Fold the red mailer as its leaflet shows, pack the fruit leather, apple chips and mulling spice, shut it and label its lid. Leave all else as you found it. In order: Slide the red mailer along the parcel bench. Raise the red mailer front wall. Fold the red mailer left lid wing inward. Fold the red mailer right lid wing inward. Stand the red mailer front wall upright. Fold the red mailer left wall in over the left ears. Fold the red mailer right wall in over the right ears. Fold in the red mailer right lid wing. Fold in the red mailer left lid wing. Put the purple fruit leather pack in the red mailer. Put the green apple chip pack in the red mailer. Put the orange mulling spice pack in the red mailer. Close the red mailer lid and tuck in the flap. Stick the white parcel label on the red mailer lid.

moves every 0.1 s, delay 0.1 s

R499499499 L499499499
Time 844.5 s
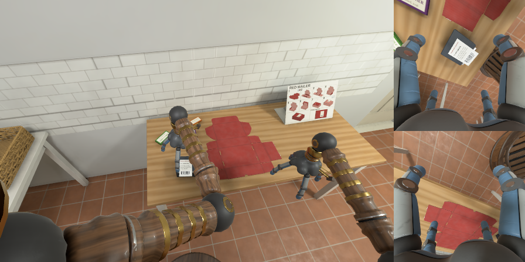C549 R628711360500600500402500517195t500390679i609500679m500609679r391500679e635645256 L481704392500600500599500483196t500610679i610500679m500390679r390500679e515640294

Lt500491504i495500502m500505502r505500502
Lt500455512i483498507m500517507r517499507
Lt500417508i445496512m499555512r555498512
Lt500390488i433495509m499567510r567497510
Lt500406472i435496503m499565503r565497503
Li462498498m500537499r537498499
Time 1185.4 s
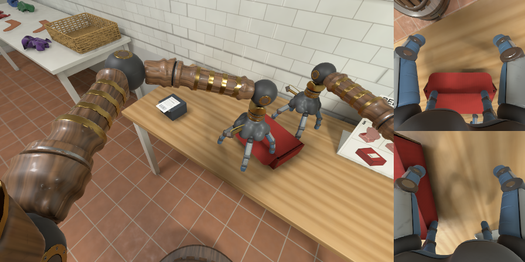C549 R626665410499600499597501476195t500390679i610500679m500610679r389499679e642588307 L553652366500600501403500524196t500609679i610500679m499389678r389498679e450564366

Rt500499500e496500505 L474462484r499500499
Rt500502501r499499499 L469479481m501502501r503503501
Rr500500499 L469496482m502503501r504504501
L480504488m503503501
Rt500501500r501501500
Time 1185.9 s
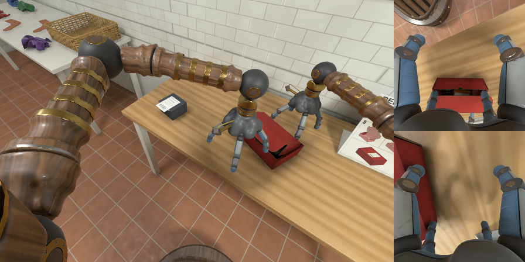C549 R626664410499600499597501476195t500389679i610500679m500610679r387497678e643588307 L540641359500600501403500524196t500609679i610500679m498389678r389499678e438555366

Rr501502500 L499499499
Rr502502501
Rr502502501
Rr502501501
hold
hold
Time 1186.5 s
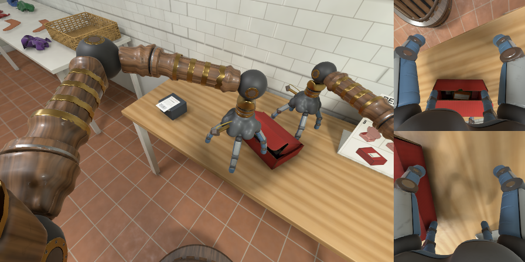C549 R626664410499600499597501476195t500390679i610500679m500610679r390499678e643588307 L540641358500600501403500524196t500609679i610500679m500390679r390500678e437556366

hold
L499495506495502497500
L499492512490503494500
L499492513488504492500
L502494509488504493500
L507501506493501496500
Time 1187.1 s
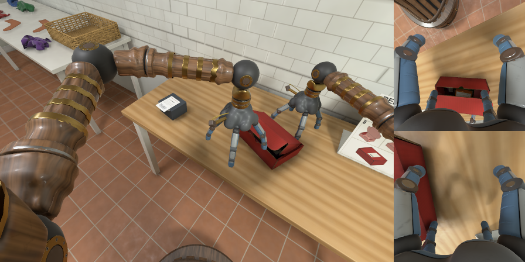C549 R626664410499600499597501476195t500390679i610500679m500610679r390499679e643588307 L540639362507599488404510528196t500609679i610500679m500390679r390500678e431561365

L511508504
L511510504500499500500
L509509505
L509508506
L510508506r499500500
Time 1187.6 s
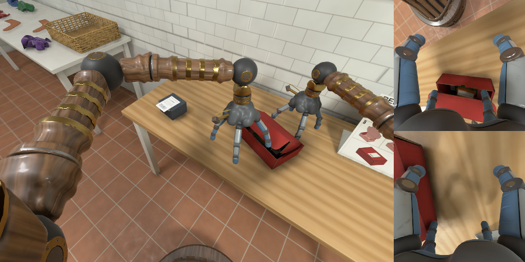C549 R626664410499600499597501475195t500390679i610500679m500610679r390499679e643588307 L545642365510598481405515527196t500609679i610500679m500390679r391500679e435567366

L512509506
L513508506r498499500e515505500
L513506507r498498500e515502500
L512504507
L506502504
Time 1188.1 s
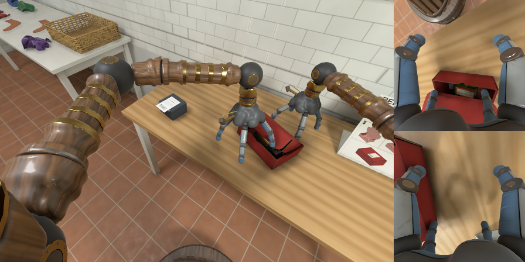C549 R626665410499600499597501475195t500391679i610500679m500610679r390499679e643589307 L552647369510598481405515527196t500609679i610500679m500390679r391502679e442569366

Lr498497499
L499499499
Rt500498499 Lr497497499
L500499499500500499500
Rt500497499 L503497500497497499500
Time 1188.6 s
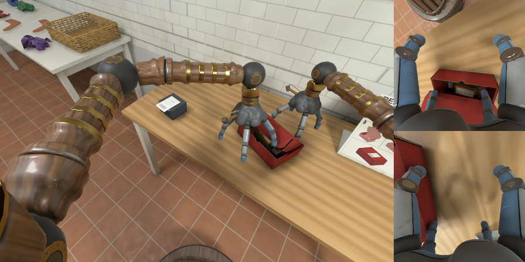C549 R626664410499600499597501475195t500392679i610500679m500610679r390499679e643588307 L554647370510598482405515527196t500609679i610500679m500390679r391500679e444569366

L505495500495494499500r498498499
Rt500497499 L503495498499493500500
Rt500497499 L501495496505495503500
L501491498512500507500m497498500r501501500
Rt500498500 L503488501516504509500m496498499r502502500
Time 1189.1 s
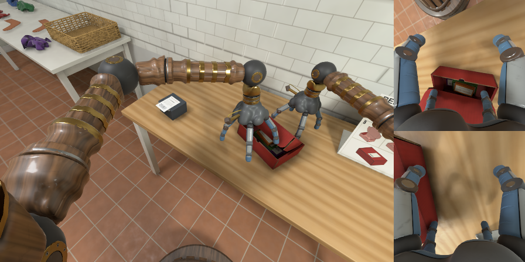C549 R626664410499600499597501475195t500390679i610500679m500610679r390500679e643588307 L556645369511598482403514518196t500609679i610500679m503392679r388498678e445568366

L503492502513506508500m496498499r501501500e523476498
Rr499500500 L500500503507506505500
L497507501503503502500
L495511499m501500500r497498499
Rt500500499 L496509498
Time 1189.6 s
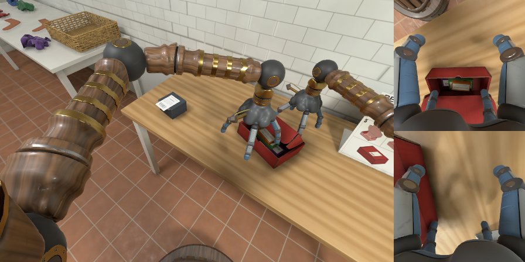C549 R626662410499600499597501475195t500389679i610500679m500610679r390500679e643587307 L556642371500600500404500527196t500609679i610500679m498389678r392502679e452557366

L498502498r497498499
Lr497498499
Lr497497499
Rt500499500 L499499500500502500500r497497499
L496498501499505499500
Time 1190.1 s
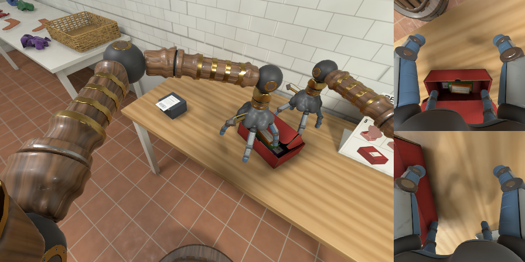C549 R626662410499600499597501475195t500390678i610500679m500610679r390500679e643587307 L555645371500600500404500527196t500609679i610500679m500389678r391501679e452559366

L493497502497507498500e495504501
L494495503492505496500r498498499e489508501
L497492503488501494500e489513501
L501492503486497493500e490519500
L505491502487494494500e496516500
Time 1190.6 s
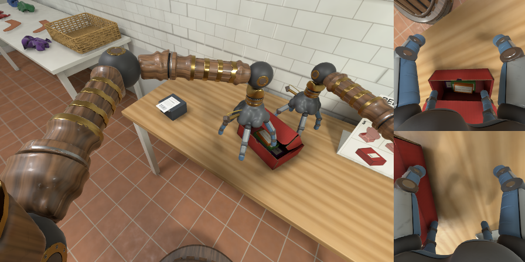C549 R626664410499600499597501475195t500390679i610500679m500610679r390500679e643588307 L554644372506599490406509533196t500609679i610500679m500390678r390499679e447563366

L507494499492490497500
L509497496497488500500r498500499
L507498492500487502500
L502499490502487503500r500501500
L500495492506491505500
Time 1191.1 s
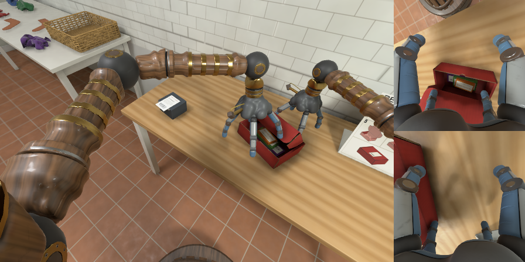C549 R626663410499600499597501475195t500390679i610500679m500610679r391500679e643588307 L558640370513597480402516514196t500609679i610500679m502391679r389499678e446565366

L500492495510495508500m496498500r501501501
L501490498513500509500
Rr498499499 L501490502513504509500m495498499e525474497
Rt500498499 L500493505510507507500r501500500
L500495507506508505500m495497499
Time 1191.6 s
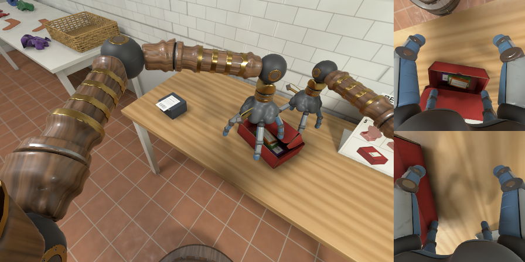C549 R626664410499600499597501475195t500390679i610500679m500610679r391500680e643588307 L558637369502600498401502510196t500609679i610500679m502392680r389500679e453554365

Lm496496499
Rr497499499 L500499502501501501500m496496499
Lm496496498
hold
Rr497498498 L498500499
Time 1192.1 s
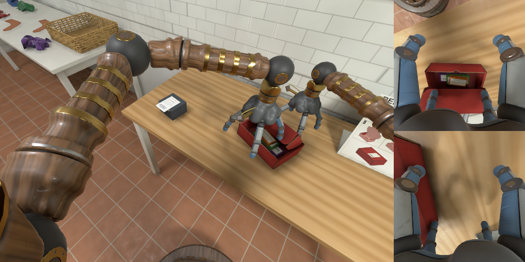C549 R626664410499600499597501475195t500390679i610500679m500610679r391501679e643588307 L559637372498600503402497519196t500609679i610500679m500391679r390500679e457553365

Rt500499500 L496506499500501500500
L494513500499502499500
L492518498499501499500
Rr496498499 L492520496e497511501
L493519496e499508500
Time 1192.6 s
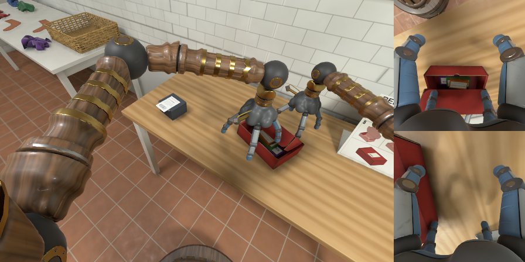C549 R626664410499600499597501475195t500390679i610500679m500610679r391500679e643588307 L557642371499600502402498521196t500609679i610500679m500390678r390500679e454556365

Re496501504 L494518496
L495516497
L495514498
Rt500501500 L495514497
L496509498m497498500
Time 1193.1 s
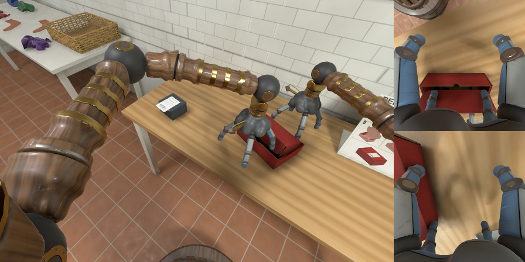C549 R626664410499600499597501476195t500390679i610500679m500610679r390500679e643588307 L554652370499600502402498521196t500609679i610500679m500390678r390500679e452560366

L497505499
Lm498499500
hold
hold
L494498498500501500500
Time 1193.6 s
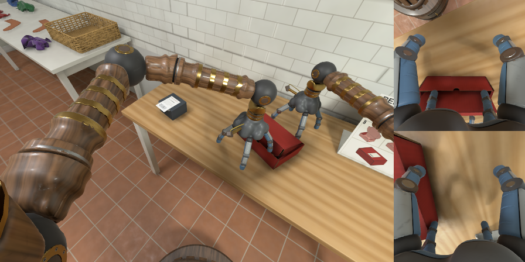C549 R626664410499600499597501476195t500391679i610500679m500610679r390500679e642588307 L553655369499600502402498521196t500609679i610500679m500390679r390500679e452561366

L489496496499503500500
L491485494499503499500
L496473494498502499500m501500500
Rr499499500 L504465497m502501500
L514466502e515484498
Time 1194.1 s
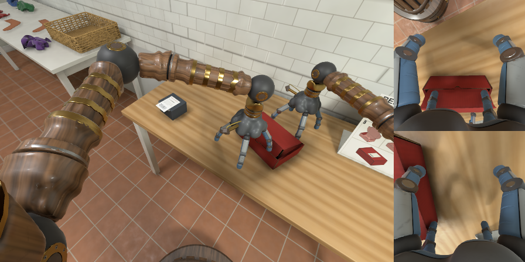C549 R626664410499600499597501476195t500391679i610500679m500610679r389499678e643588307 L550649367500600501403500525196t500609679i610500679m498389679r390500679e447559366

Rr500499500 L527479511
L535494517m501500500
L521509510
Rr501501500 L501518500
L491522495e495510501
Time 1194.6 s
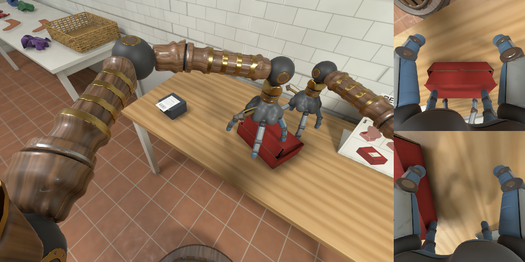C549 R625663410499600499597501476195t500391679i610500679m500610679r389498678e642588307 L562639372499600499403499526196t500609679i610500679m500390679r390500679e459556365

L490523494
Rr501501500 L493524495
L495523497m500502500
L497517498r501501500
L498510499
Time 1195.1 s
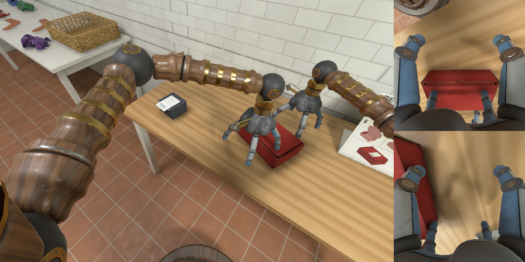C549 R626663410499600499597501475195t500391679i610500679m500610679r390500679e643588307 L559653371500600500403500526196t500609679i610500679m500389679r390499679e457562365

L498505499m500501501
Lr501501501
hold
L499500499
L499492499r502501501
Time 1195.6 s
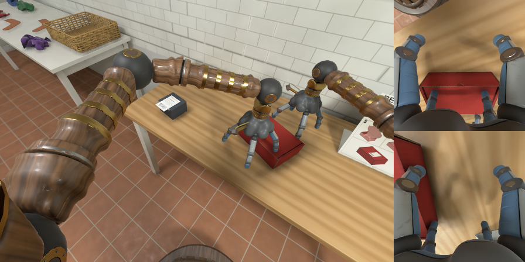C549 R626663410499600499597501475195t500391679i610500679m500610679r391500679e643588307 L559656371501600500403501526196t500609679i610500679m500390679r389500679e456564365

L497482498e501491500
Re496497504 L488473493r501500500e491483501
L480471489m500499500r500499500e483482501
L485482491
hold
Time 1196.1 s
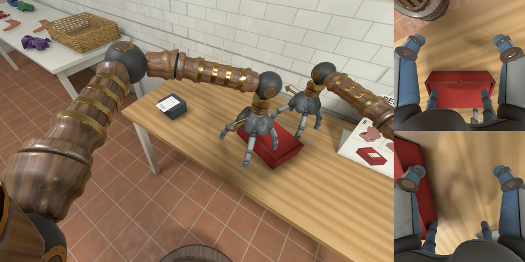C549 R625664410499600499597501476195t500391679i610500679m500610679r391500679e643588307 L554647368500600500403500526196t500609679i610500679m500391679r391500679e451558366

L499499499
hold
L499499499
hold
R501492500t500506500i494500500m500494500r506500500 L486498499500497497500t500495500i494500501m500506500r505500500
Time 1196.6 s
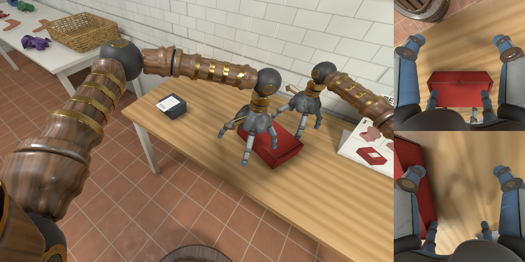C549 R625664410499600499597501476195t500391679i610500679m500610679r391500679e643588307 L553645367500600500403500526196t500609679i610500679m500390679r390500679e450557366

R506481503t500511500i489500500m500488500r512500500 L465496500499490491500t500489500i488500501m500512500r511500500
R507467501t500511500i488500500m500488500r512500500 L449495501498486487500t500489499i488500500r511500499e421506496
R504454493t500509500i489500500m500489500r512500500e506480499 L444495501498485486500t500491499i490500499m500510499r510500499
R504457487t500506500i489500500m500489500r512500500e509480494 L447495501498485487500t500494499i490500499m500510499r510500499
R503475486t500505500i489500500m500489500r512500500 L450495501497485487500t500495500i489500500m500511500r512500500
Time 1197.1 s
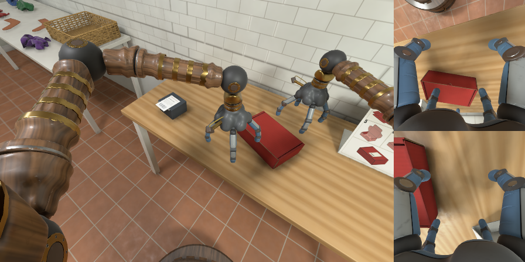C549 R628650409499600499597501476174t500403679i597500679m500596679r404500679e645581306 L535643368516599500402516507175t500597679i597500679m500403679r403500679e421558363

R502492486t500505500i489500500m500489500r512500500 L451498502497486487500t500495500i488500500m500512500r512500500
R501495487t500507500i489500500m500488500r512500500 L452498504498486487500t500493500i488500500m500512500r513500500
R501494486t500508500i489500500m500488500r512500500 L453498503498486488500t500492500i488500500m500511500r513500500
R500493486t500509500i489500500m500488500r512500500 L455498503498487488500t500492500i488500500m500512500r513500500e443520458
R501494486t500509500i488500500m500488500r512500500 L457499505498487489500t500491500i488500500m500512500r513500500
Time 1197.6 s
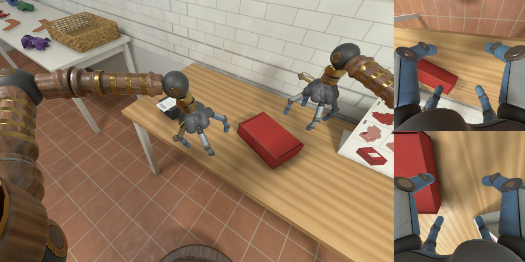C549 R630643402499600499597501476147t500413679i580500679m500579679r422500679e651579300 L510642370539592504410539480148t500587679i580500679m500420679r421500679e380569346

R500495487t500509500i488500500m500488500r512500500 L459500506498487489500t500491500i488500500m500512500r512500500
R501495487t500509500i488500500m500488500r512500500 L461500507498487489500t500491500i488500500m500512500r512500500
R500495487t500509500i488500500m500488500r512500500 L462500508498488489500t500491500i488500500m500512500r512500500e466523453
R500495486t500509500i488500500m500488500r512500500 L464500508499489490500t500490500i488500500m500512500r512500500e471520455
R500496486t500511500i488500500m500488500r512500500e505498493 L466500509499489490500t500488500i488500500m500512500r512500500e477521457
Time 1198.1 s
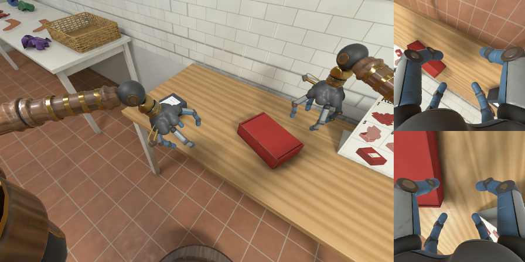C549 R631641396499600500597501476119t500425679i565500679m500564679r438500679e655580295 L490642374555583512427555460120t500575679i564500679m500435679r437500679e354582319

R499496486t500512500i487500500m500488500r512500500 L469500510498488490500t500488500i488500500m500512500r512500500e483521461
R499496486t500512500i487500500m500488500r512500500 L472500512499489490500t500488500i488500500m500512500r512500500
R499496486t500513500i487500500m500488500r512500500 L474501514499490491500t500488500i488500500m500512500r512500500
R499497487500500500500t500513500i487500500m500487500r512500500 L476501515499490491500t500488500i488500500m500513500r512500500
R499497487t500513500i487500500m500487500r511500500 L478500517499490491500t500488500i488500500m500513500r512500500
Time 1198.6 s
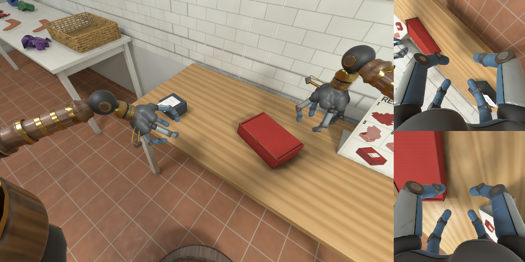C549 R630639389499600499597501476081t500444679i545500679m500545679r457500679e659579289 L472642382567570524451566443082t500556679i545500679m500454679r456500679e345594297

R498497486t500513500i494500500m500494500r505500500 L481500517499490492500t500488500i488500500m500512500r511500500e500517483
R498497486t500513500i494500500m500495500r505500500 L483501519499491492500t500488500i494500500m500506500r505500500e501516487
R498498486t500506499i497500499m500498499r502500499 L485502520500491491500t500488500i495500500m500505500r504500500e504518490
R497498486t500507497i486500495m500486495r513500495 L486502520500491491500i499500499m500502499r501500499e505519491
R497498486t500503500i499500500m500498500r501500500 L486503520499491492500t500499499i493500498m500507498r507500498e506519493
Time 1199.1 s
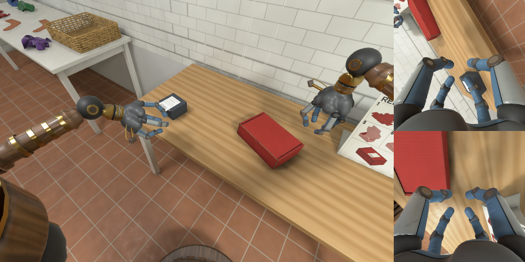C549 R629638382499600500597500475050t500464679i533500679m500533679r467500679e662580283 L461642393573559535474572435049t500537679i532500679m500468679r469500679e344604287

R496498486t500504499i495500498m500495498r505500498 L486503520499490492500t500499500i499500500m500501500r501500500
R496498487500501500500t500510496i488500494m500488494r512500494 L487504520499490492500t500499500i499500500m500501500
R496498487t500500501i504500501m500504501r496500501 L487505520499491492500t500495499i497500498m500504498r503500498
R496499486t500501500i501500500m500501500r500500501e503499494 L488506520499491493500t500499500i501500500m500499500r499500500
R495499486t500496503i511500505m500511505r490500505 L488507520500491493500i499500500m501500500r501500500
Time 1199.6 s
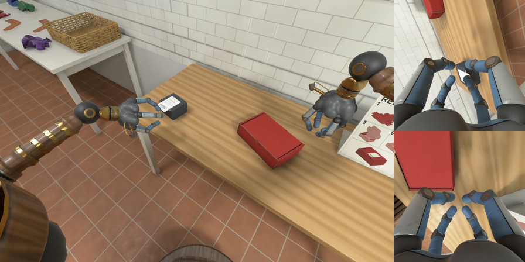C549 R627637375500600500597500475029t500472676i521500674m500521674r479500674e664582278 L454644405574548547497572431041t500532678i528500678m500472678r472500678e348615282

R495498487 L488507520500491492500t500498499i497500499m500503499r503500499
R494498487 L488507521499491492500t500494497i491500496m500508496r509500496e510515501
R493499487 L490507521499491493500t500501501i502500501m500498501r498500501e509511504
R493500487 L490508522499491493500t500500501i499500500m499500500r500501500
R494499487r499500500e502497496 L490508522499491493500t500498500i498500499m500503499r502500499
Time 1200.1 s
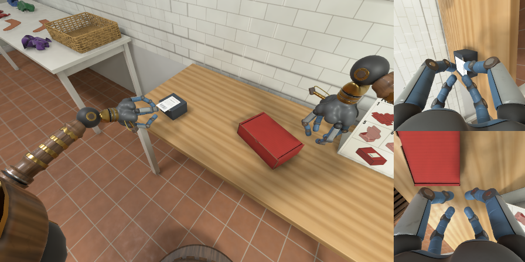C549 R624637368500600500597500475044t500468679i532500679m500532679r469500679e666582273 L448648418572539558519569430031t500528677i523500676m500477676r477500676e353623282

R495499490e503490497 L493506516499493495500t500501500i503500501m500497501r497500501
R497499494 L497502506500496498500t500500501i505500502m500495502r495500502
L500500500
hold
hold
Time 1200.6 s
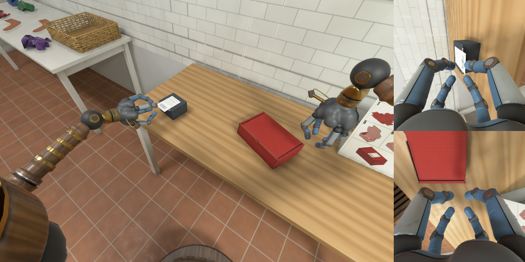C549 R622636364500600500597500475044t500468679i532500679m500532679r468500679e667579271 L444651425569534564531567432039t500530679i528500678m500472678r472500678e356628283

L500499499
hold
R501500499 L501499499
L502499499
hold
hold
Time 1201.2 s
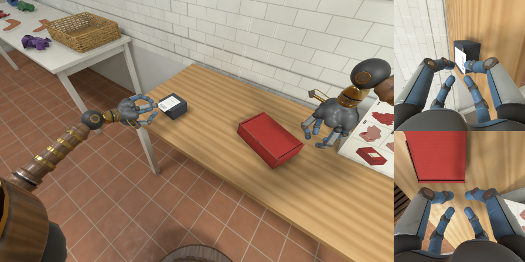C549 R622636364499600500597500475044t500468679i532500679m500532679r468500679e667580271 L445651425569534564531567432039t500530679i529500679m500471679r471500679e356628283

hold
L499507501
L499515503
L500516505
L502513507499499500500t500497500i498500500m500503500r502500500
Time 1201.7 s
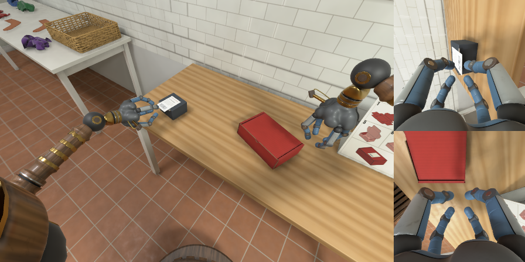C549 R622636364499600500597500475044t500468679i532500679m500532679r468500679e667580271 L445655426569534564531567432039t500530679i529500679m500471679r471500679e358630283

L509509511t500495500i496500500m500505500r504500500e506500515
L515506514t500495500e508498521
L516503513t500495500i495500500m500505500r505500500e507498520
L512500510i496500500m500504500r505500500e505498516
L508498507t500497498i496500498m500504498r504500498e504498512
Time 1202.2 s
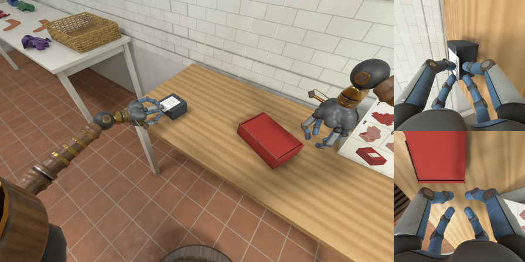C549 R622637364499600500597500475044t500468679i532500679m500532679r468500679e667580271 L451660433568535564531566432028t500523679i525500679m500476679r475500679e362631290

R500499499 L504498505t500499500i498500500m500502500r502500500e503499509
L502499502e502500506
Lr500500501e501500503
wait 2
Lt500497500i497500500m500503500r502500500
Lt500495500i495500500m500505500r505500500
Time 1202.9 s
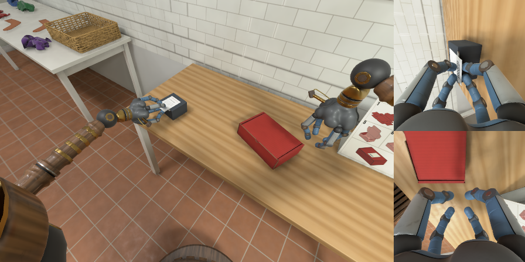C549 R622637364499600500597500475044t500468679i532500679m500532679r468500679e667580271 L453659435568535565531566432024t500522679i522500679m500478679r478500679e363630294

Lt500495500m500505500
Lt500495500i495500500m500506500r505500500
Lt500495500i495500500m500506500r505500500
Lt500495500i495500500m500506500r505500500
Lt500494500i494500500m500506500r505500500
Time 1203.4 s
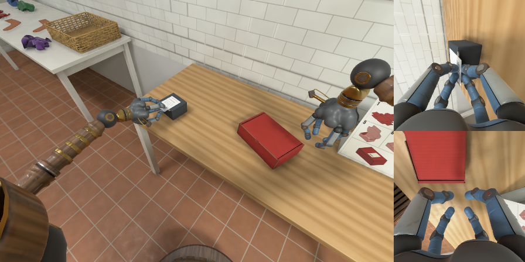C549 R622637364499600500597500475044t500468679i532500679m500532679r468500679e667580271 L453659435568535565531566432009t500514679i515500679m500486680r484500679e363630293

Lt500499500i494500500m500501499r506500500
Lt500500499i499500499r506500499
Lt500495497i495500496m500507496r505500497
Lt500491496i490500494m499512495r508500494
Lt500489494i486500492m499516492r513500491
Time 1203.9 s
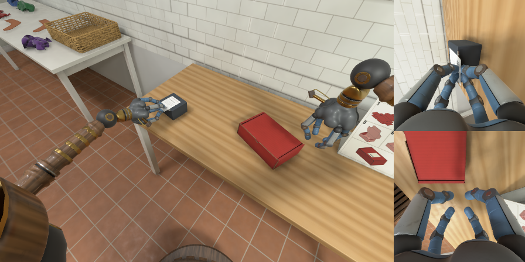C549 R622637364499600500597500475044t500468679i532500679m500532679r468500679e667580271 L453659435568535565531566432006t500512679i513499679m501487680r488500680e363630293

Lt500490495i487501493
hold
Lr512501493
hold
hold
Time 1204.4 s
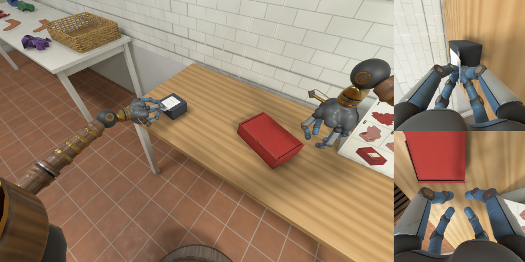C549 R622637364499600500597500475044t500468679i532500679m500532679r468500679e667580271 L453659435568534565531566432003t500511679i512499679m501488680r489500678e363631293

R498499504 L497495496
R495499509 L492488491
R494499511500500499500 L484480484e486490487
R494499510 L478473478t500494496i492500495m500511494r508501495e483487481
R495499509 L474468474i491500495e482486476
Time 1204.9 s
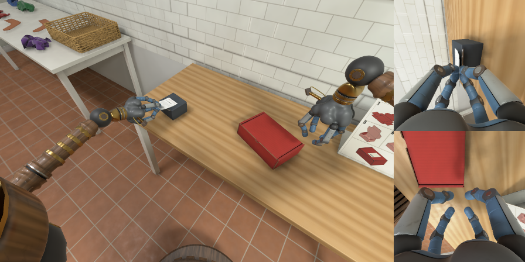C549 R620637368500600499597500475044t500468679i532500679m500532679r468500679e666579274 L448653430568535565531566432002t500510679i511500679m500489679r489500678e359628290

R495500510 L475468473t500493496i490500494m500512493r510500494e483487475
R496500510 L490478478t500492496i489500494m500513493r511500494e489492484
R495500509 L508489485i488500493m500514492e496496495
R495500509 L522494487500502499500t500491495e499497502
R496501509 L529495485t500494497i492500496m500510495r508500496
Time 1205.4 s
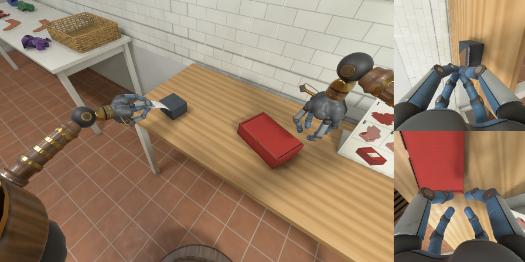C549 R618637374500600499597500475044t500468679i532500679m500532679r468500679e664579281 L443642419568535565531566432002t500511679i511500679m500489679r489500678e352623279

R496500508 L536495483501502500500
R495500508 L542495482500503500500
R495500508 L549495481500503500500i491500495
R495501507 L554496480500503500500
R496501507 L558497480500503500500
